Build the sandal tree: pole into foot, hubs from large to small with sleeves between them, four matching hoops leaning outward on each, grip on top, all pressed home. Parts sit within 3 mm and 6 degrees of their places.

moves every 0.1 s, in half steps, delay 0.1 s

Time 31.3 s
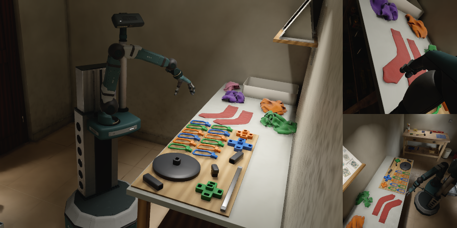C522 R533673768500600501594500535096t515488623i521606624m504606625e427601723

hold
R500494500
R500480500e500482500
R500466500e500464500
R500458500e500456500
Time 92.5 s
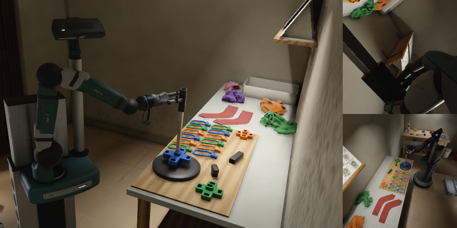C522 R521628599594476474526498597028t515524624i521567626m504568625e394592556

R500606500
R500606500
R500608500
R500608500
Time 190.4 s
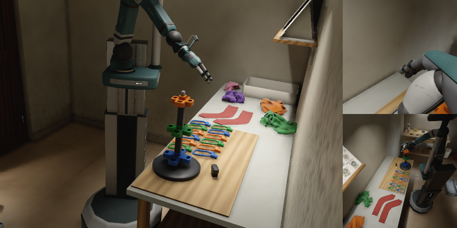C522 R554599623565575511519499402096t515488623i521604625m504606625e455513690

B511500578
R500500500500500500500 B512500582
B513500584
B513500587
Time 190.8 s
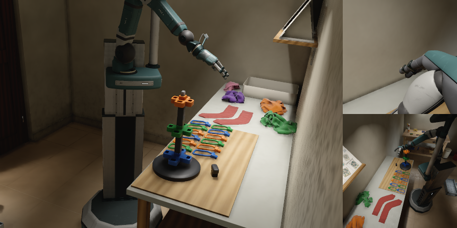C522 R572599646561575526540499409096t515488623i521604625m504606625e461513689

B513501589
B513501589
B513501588
B513501585
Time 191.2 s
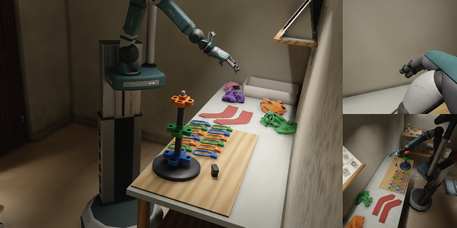C522 R586599676552575540562499422096t515488623i521604625m504606625e468513690

B512501583
B512500580
B511500575
B511500572
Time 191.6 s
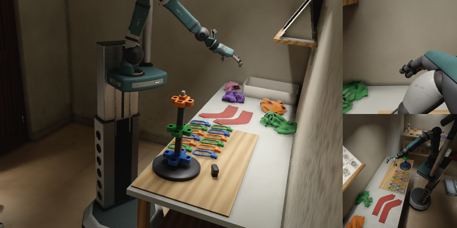C522 R592599707542575551579499438096t515488623i521604625m504606625e473513692

B510500567
B509500560
B508500554
R498500498 B508500547
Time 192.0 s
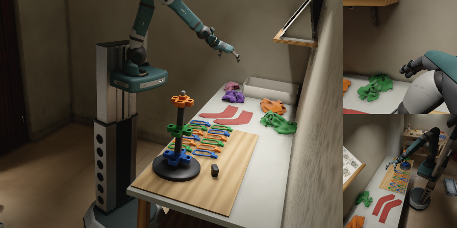C522 R592599732531575558589499454096t515488623i521604625m504606625e478513695

B507500539
B505500531
B503500523
R500498500 B502500514
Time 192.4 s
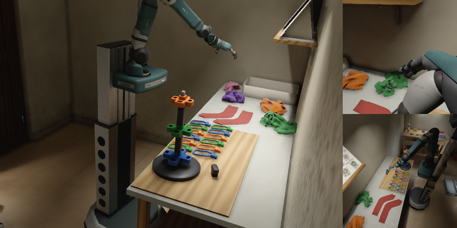C522 R589599746524575561593499465096t515488623i521604625m504606625e480513696

B502500506
hold
hold
hold
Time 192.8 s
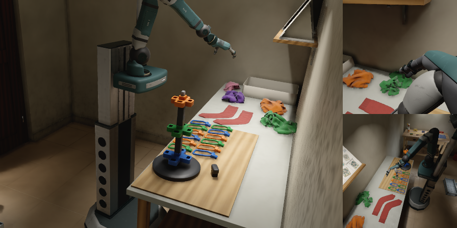C522 R589599748523575562594499466096t515488623i521604625m504606625e480513696

R498500500
hold
hold
hold
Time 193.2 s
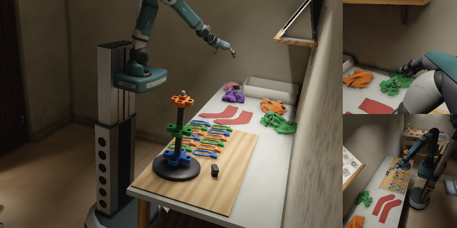C522 R589599748523575562594499466096t515488623i521604625m504606625e480513696

hold
hold
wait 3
R500508484494500499500t500508501i500496500m500495500
R500520464488498497500t500517501i500489500m500488500
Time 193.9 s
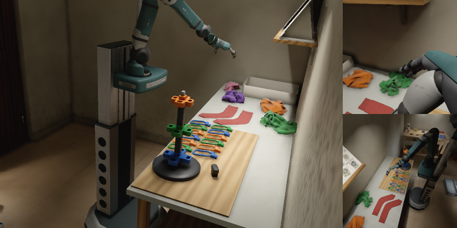C522 R589599746524576561594498466096t515490623i521602625m504605625e480513696

R498532440481498496500i500490500m500488500
R495542420475498495500t500513500i500492499m500488500
R494550412471496495500t500514500i500492499m500488500
R492554410471496495500t500508500i500489500m500488500
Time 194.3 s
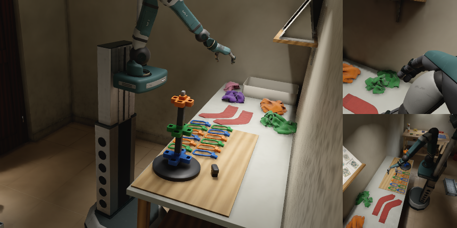C522 R588609731525584547595489470066t515509624i521589625m504589625e481513695

R492556408471496495500t500507500i500489500m500488500
R492558408469496495500t500504500i500495500m500495500
R492558408469494495500t500503500i500496500m500496500
R492558408469496493500t500503500m500499500
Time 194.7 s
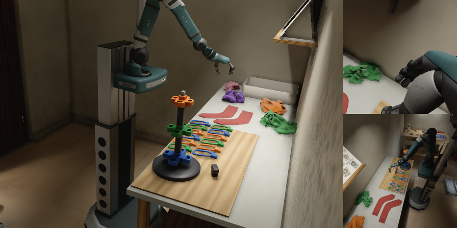C522 R586621711527592528595479477049t515516624i521579625m504579625e486514693

R490560411467496494500t500501500m500498500
R490562411467496495500t500505500i500496500m500498500
R492562410467496495500t500499500i500499500m500499500
R492564410468496497500
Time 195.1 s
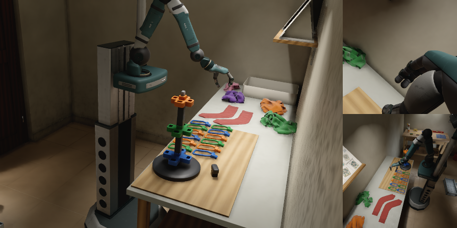C522 R584635691531595507595470487043t515519624i521576626m504577625e497518689

R491562413468496497500
R491562413466496498500t500499500
R490562411466498498500
R490562409466498500500
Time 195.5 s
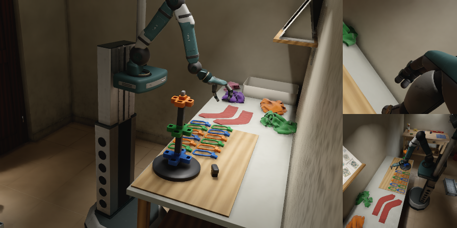C522 R583649672532593484594467497046t515516624i521577626m504577625e510525682

R490560409466498502500
R490558409466500502500
R488558409468500501500
R488558409468500503500
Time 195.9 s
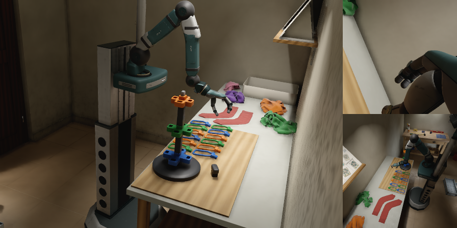C522 R581662652532587461595468506046t515516624i521577626m504577625e522537671

R488556409468500505500
R486556407469502507500
R484554407469502507500
R484552405469502509500
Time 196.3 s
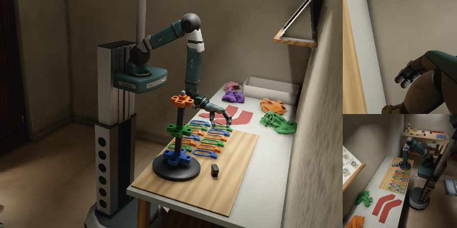C522 R578674631527576442596476513046t515516624i521577626m504577625e528550659

R484550405471504511500
R482550405473504511500
R478550406473504513500
R478548406475504513500
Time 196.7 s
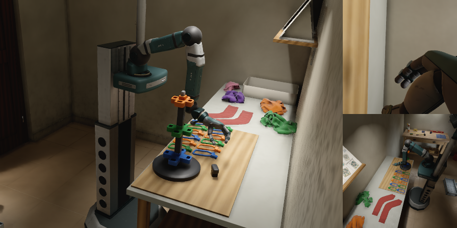C522 R574684610519564426598487514046t515516624i521577626m504577625e529563646

R478548408477504515500
R477548416481504514500
R481542438487504509500
R490534461490502505500
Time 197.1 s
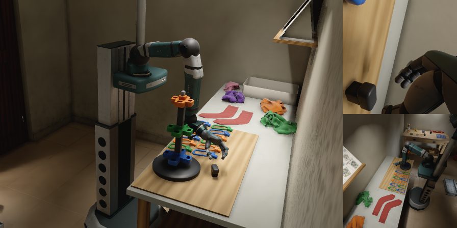C522 R569694592511555417599498512046t515516624i521577626m504577625e527575637

R494520481
hold
hold
hold
R502514502t500505500i500495500m500495500
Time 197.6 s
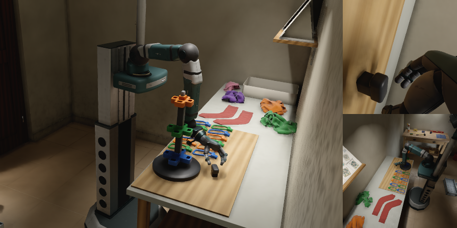C522 R568697590510553416599500512046t515516624i521577626m504577625e527578635

R502528502502500502500
R500532502t500505500i500494500m500495500
R500530502t500504500i500494500m500495500
R500518502t500504500i500494500m500495500
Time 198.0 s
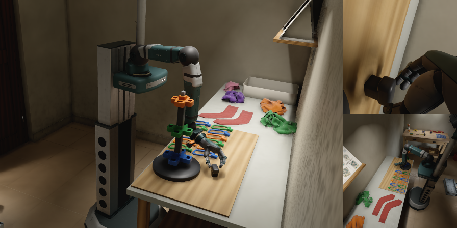C522 R569703590510554416599500512035t515521624i521571626m504572625e528584635

Rt500504500i500494500m500495500
Rt500504500i500494500m500495500
Rt500501500i500499500m500495500
Rt500499500m500495500
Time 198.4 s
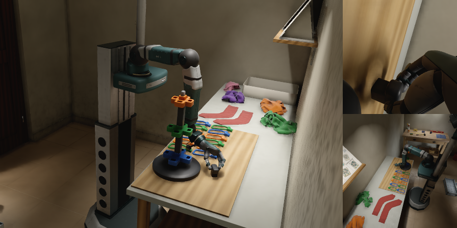C522 R569704590510554416599500512027t515524625i521565626m504566625e528584635

Rt500505499i500495499m500499500
Rt501513497i500490497m500498498
Rt501520495i500487496m500496498
Rt502520495m500495498
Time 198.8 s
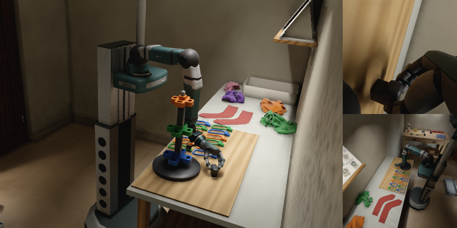C522 R569704590510554416599500512025t515524624i521563625m504565625e528584635

Rt502520495i499488496m500495498
R500498500
R500482500
R504466502
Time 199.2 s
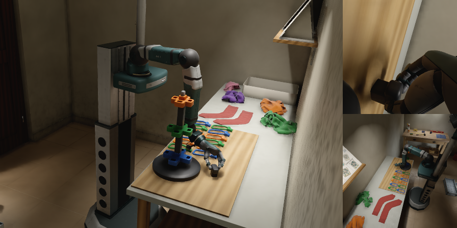C522 R569704590510554416599500512024t515525624i521563625m504564625e528583635

R523462510502496502500
R546466519502492504500
R570484531502486504500
R587502539502484504500
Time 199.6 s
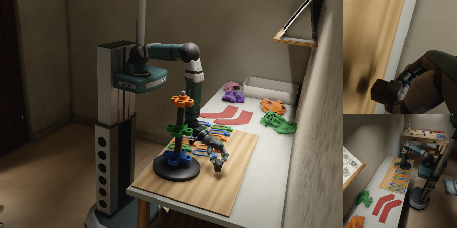C522 R576696593513555418599501517024t515525624i520563625m504564625e530576640

R591502544502484500500
R586496547500484496500
R565504541498486496500
R541516530498492496500
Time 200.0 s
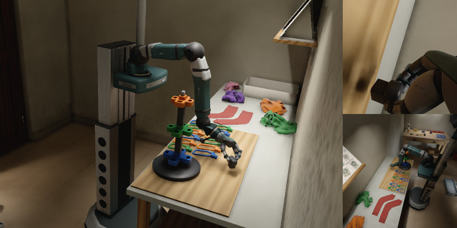C522 R595696602523555420596501528024t515525624i520563625m504564625e536579647

R522522516498496496500
R507526505
R500524502500500500500
R500522502
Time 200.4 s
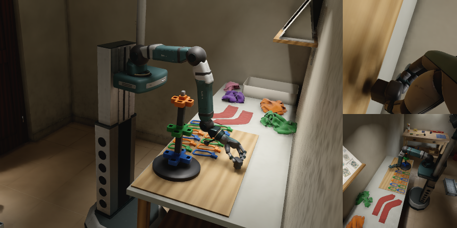C522 R598702605526554420595500531024t515525624i520563625m504564625e537585648

R500514502
hold
hold
hold
hold
